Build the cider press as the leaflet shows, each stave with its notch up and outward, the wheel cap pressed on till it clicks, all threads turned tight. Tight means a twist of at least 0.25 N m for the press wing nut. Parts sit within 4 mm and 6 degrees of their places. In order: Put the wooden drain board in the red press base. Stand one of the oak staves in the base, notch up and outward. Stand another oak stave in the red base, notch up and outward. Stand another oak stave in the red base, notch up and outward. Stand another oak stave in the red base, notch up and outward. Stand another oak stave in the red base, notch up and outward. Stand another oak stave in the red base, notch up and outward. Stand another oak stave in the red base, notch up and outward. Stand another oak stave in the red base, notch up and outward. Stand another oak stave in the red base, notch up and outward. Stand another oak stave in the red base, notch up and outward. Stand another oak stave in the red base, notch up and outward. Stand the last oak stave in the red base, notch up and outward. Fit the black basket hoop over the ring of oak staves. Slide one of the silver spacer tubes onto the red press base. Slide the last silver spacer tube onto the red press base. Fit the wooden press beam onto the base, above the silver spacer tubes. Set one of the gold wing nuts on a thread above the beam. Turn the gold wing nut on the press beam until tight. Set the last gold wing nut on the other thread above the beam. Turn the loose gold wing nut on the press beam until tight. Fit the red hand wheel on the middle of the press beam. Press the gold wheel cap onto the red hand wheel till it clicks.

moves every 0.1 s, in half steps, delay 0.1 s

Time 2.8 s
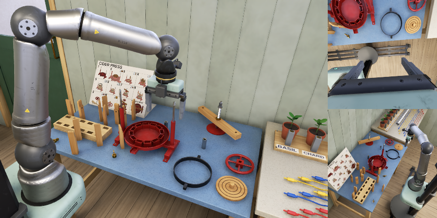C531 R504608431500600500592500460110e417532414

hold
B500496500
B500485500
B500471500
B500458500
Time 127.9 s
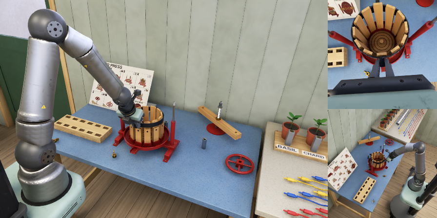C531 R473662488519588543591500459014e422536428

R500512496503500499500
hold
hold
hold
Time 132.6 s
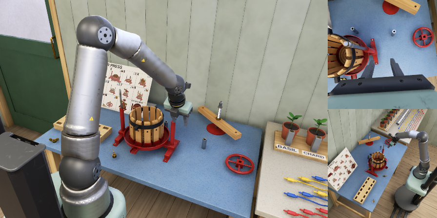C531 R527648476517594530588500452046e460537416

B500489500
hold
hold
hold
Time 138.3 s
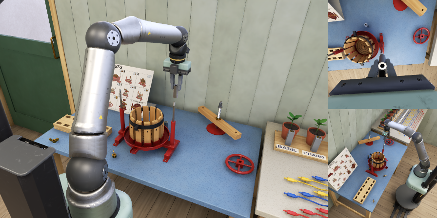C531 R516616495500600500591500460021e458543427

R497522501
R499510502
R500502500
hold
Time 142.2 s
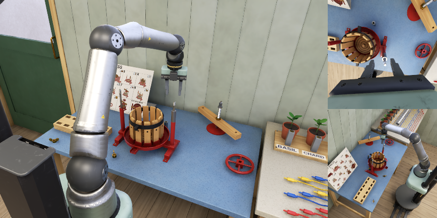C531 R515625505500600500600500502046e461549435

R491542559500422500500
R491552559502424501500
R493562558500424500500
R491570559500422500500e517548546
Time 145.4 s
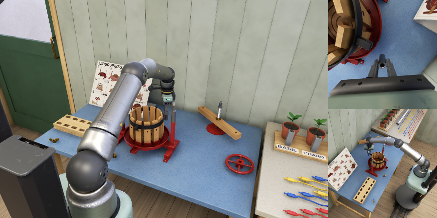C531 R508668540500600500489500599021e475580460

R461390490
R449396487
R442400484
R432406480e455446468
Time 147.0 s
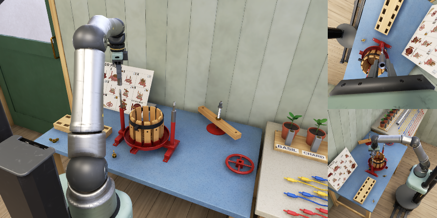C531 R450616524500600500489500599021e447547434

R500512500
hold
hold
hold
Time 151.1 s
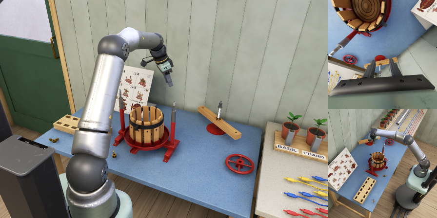C531 R519626535535593511469500595039e464558446

R626508520508490480500
R628512521508488480500
R625518522508488482500
R623522521510490482500
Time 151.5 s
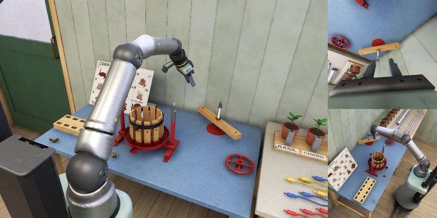C531 R547629540547586519461500592039e476566450

R623528521510490480500
R620534520510490480500
R611546520510490482500
R599556517509490484500
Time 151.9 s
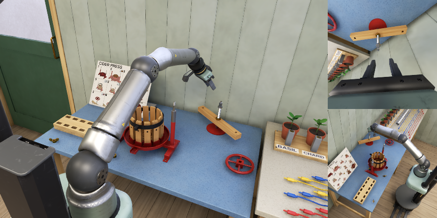C531 R574637544556578529455500589039e489580454

R574564514507492488500
R540564508
R513550505
R503528503
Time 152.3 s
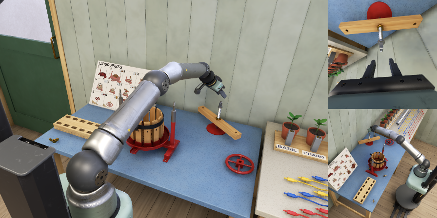C531 R585650546559574533452500588039e496591456

R499512502501500498500
hold
R497502501
hold
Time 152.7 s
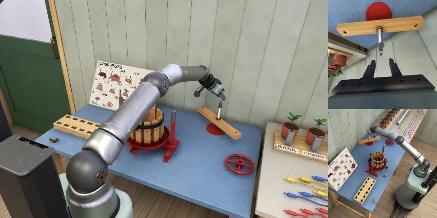C531 R585651546560573533452500588039e496592456

hold
R500522500
R501542498
R500548500
R500540500
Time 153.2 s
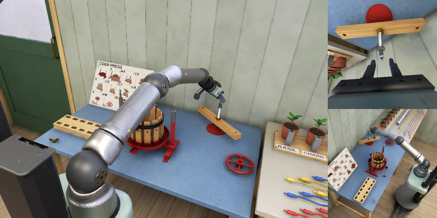C531 R585657546560573533452500588039e496594457

R500528500
R500516500
hold
R500502500
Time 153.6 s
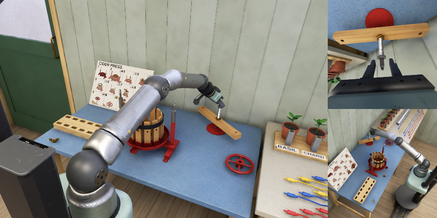C531 R585662546560573533452500588039e496596458

R500500500500500500461
hold
hold
hold
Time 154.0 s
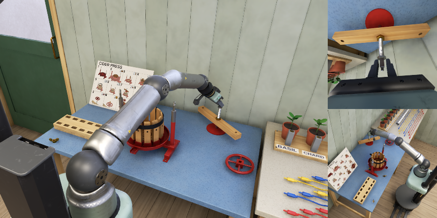C531 R585662546560573533452500588012e496596458

R499498502
R499484502
R497464501e493484497
R491434496502498501500e486460492
R483412493503496497500e478436484
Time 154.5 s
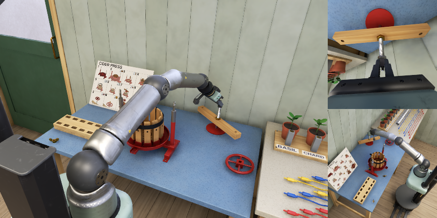C531 R584659546559574532451500587012e495593457

R464406487502494496500
R449410483501492498500
R439416481503490499500
R438424478503488499500
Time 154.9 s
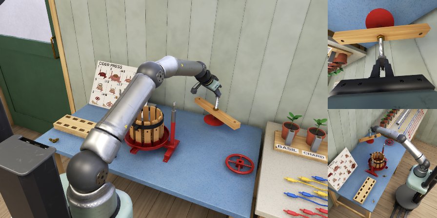C531 R574639542557574537446500584012e487574450

R431430478501488498500
R429430477501488498500
R428434476501486498500
R426436474503486499500
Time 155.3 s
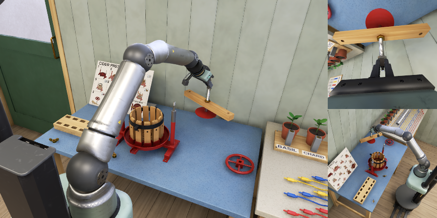C531 R558625537553574542437500578012e478557440

R423438472503486499500
R422440474501486498500
R422442474501486498500
R420444473503486499500
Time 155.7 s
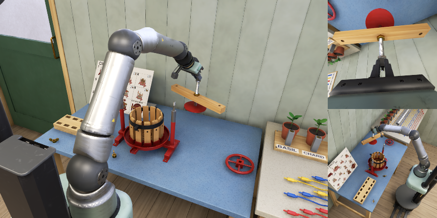C531 R542613531548574548429500570012e470545427

R418446472503486499500
R420448473501486498500
R418450474501486498500
R416450473503486499500
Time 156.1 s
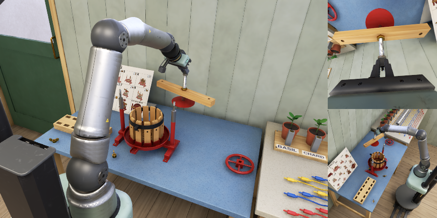C531 R524603524542574553422500562012e462537414

R415452471503484499500
R416456472503484499500
R415460471503484499500
R412462472503484499500
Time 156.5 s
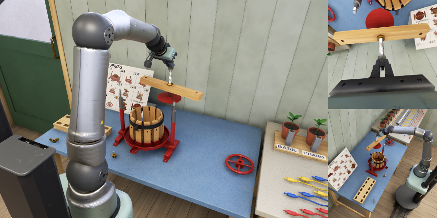C531 R505594518535574558415500552012e456532400

R411468469501484498500
R415478471501484498500
R428498476502488501500
R447516482502490501500
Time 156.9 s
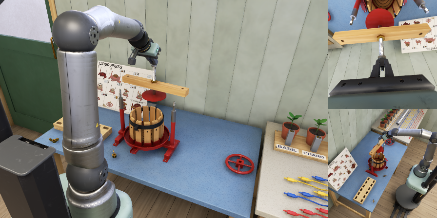C531 R488591512529574561410500543012e450530389

R472526490
R491526496
R498516499
R499504497
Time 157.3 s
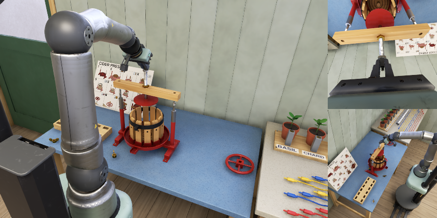C531 R483598510527574562408500540012e450530388

hold
hold
R501494498503500499500
hold
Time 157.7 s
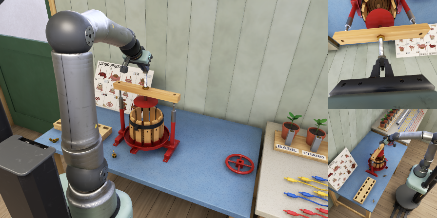C531 R483598510527574562408500540012e450530388

hold
R500496500
R502500501
R500506500
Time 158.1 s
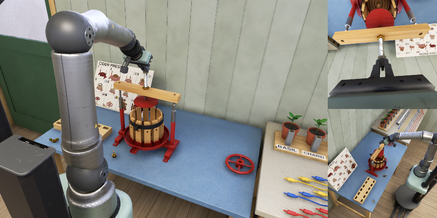C531 R484598511527573563408500540012e450530389

R499510497
R499510497
R499516497
R500530500
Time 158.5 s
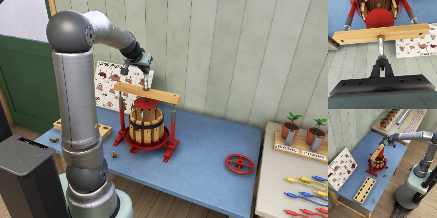C531 R483600510528572563408500540012e450530389

R500546500
R500562500
R499572497
R500578500
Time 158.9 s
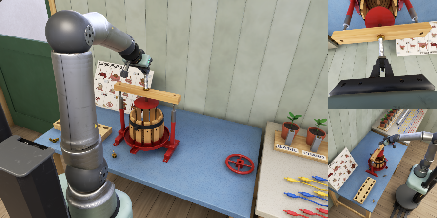C531 R483600510529568567408500540012e450530388

R501584503
R501586503
R501500507500500500500
hold
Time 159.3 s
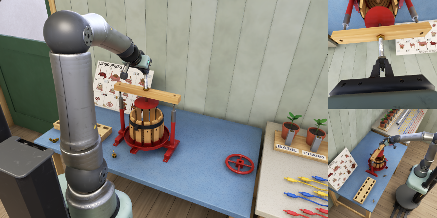C531 R483600510529567568408500540012e449530386

hold
hold
hold
R501488498
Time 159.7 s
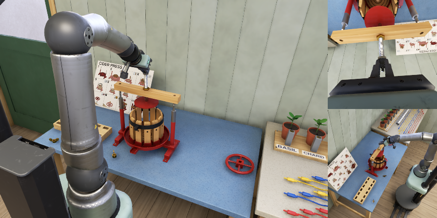C531 R483600511529568567408500540012e450530387

R501480498
R498478499
hold
hold
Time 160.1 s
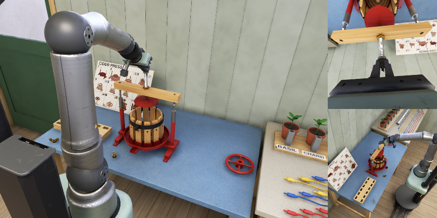C531 R483598511529568567408500540012e450530387

R501492498
hold
hold
hold
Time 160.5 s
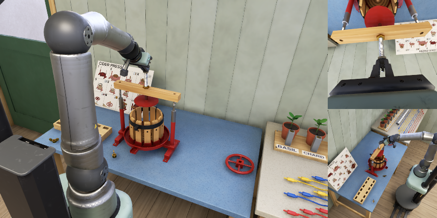C531 R483598511529568567408500540012e450530387

hold
hold
R502494496
hold
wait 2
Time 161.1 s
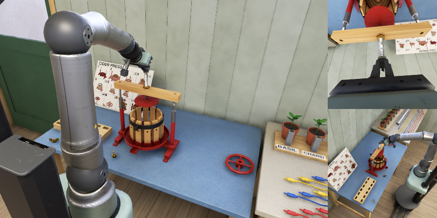C531 R484598511529568567408500540012e450530387

R497500497500500500500
R496502494
R498500495500502500500
R499496497
R498502499
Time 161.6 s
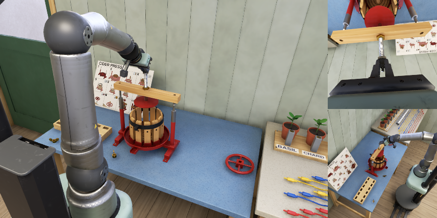C531 R483599510530569566409500541012e450530387

R498510499
R499514497
R499516497
R498528499
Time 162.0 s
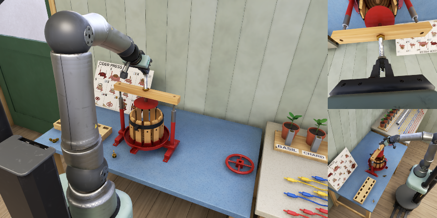C531 R484601510529568567409498541012e450530387

R497542501
R495554502
R490560504
R484562506
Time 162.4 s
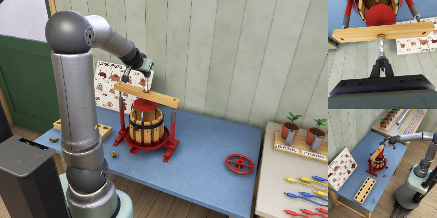C531 R486603509529566570409496542013e450530388

R484566506486496496500
hold
R498500506500500500500
hold
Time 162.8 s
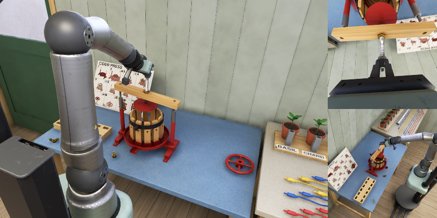C531 R485603509529563572410494542012e450530386

hold
hold
hold
R492484503
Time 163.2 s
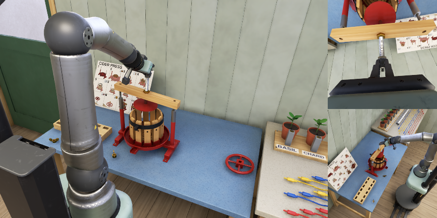C531 R486603510529564572410493542012e450530387

R492468503
R492462503
R491462501
hold
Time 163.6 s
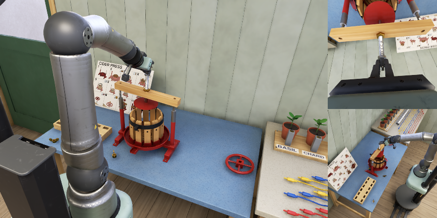C531 R484598510530564571409496541012e449530385

hold
hold
hold
R494494500500498496500
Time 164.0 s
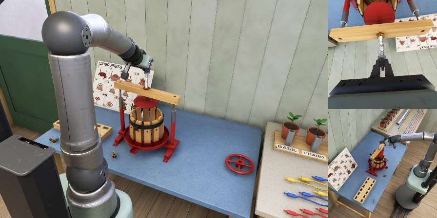C531 R485598510530564571409496542012e449530385

R488496502499496491500
R491502501500496494500
R496510498
R499512497
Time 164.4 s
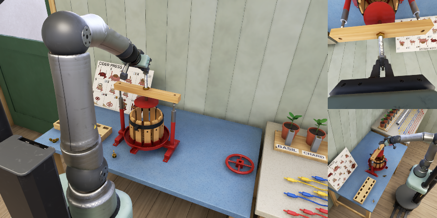C531 R483599511531564571408500539012e449530386

R499516497
R501528498
R503540497
R507550494
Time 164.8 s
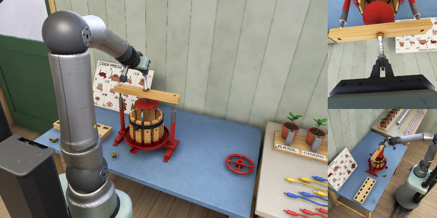C531 R481602511531561573408502538013e449530387

R512556492
R516556492
R518560492
R518562492
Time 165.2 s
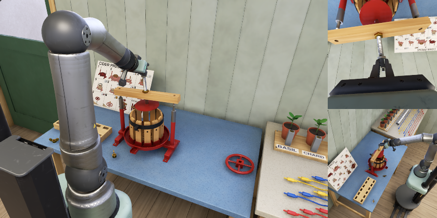C531 R481603511532559574407502537013e449530387

hold
hold
R518546492
R520530493
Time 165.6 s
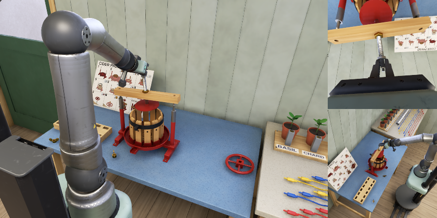C531 R481603511532559575407502537013e449530387

R518512492
R518494492
R518476492
R519460491
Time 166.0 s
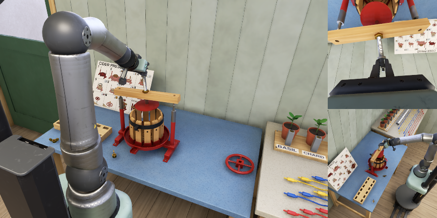C531 R481603512530564571407502538013e449531387

R517458490
R499480497
hold
hold
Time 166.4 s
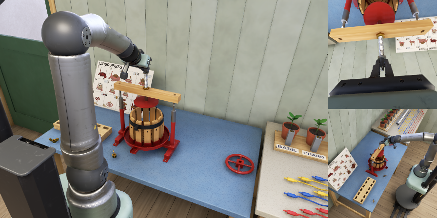C531 R483597511531564571408500540012e449530385

R502494496
hold
hold
hold
